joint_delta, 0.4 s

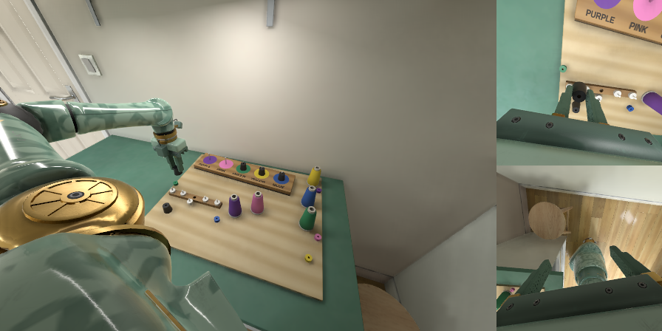R joints 105 74 -87 125 -124 119 -128, 388 -326 220, 0 0 -100, -65 -76 1, 110. L joints 78 109 -84 100 122 -91 43, 274 616 129, -1 -1 -100, 44 -90 1, 25. Torso joints 299. Base. Head 48 39. Camera 138 64 546, 52 58 -63, 74 -67 0

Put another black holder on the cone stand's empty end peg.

L491325574273513415486475 B500500500 E499500
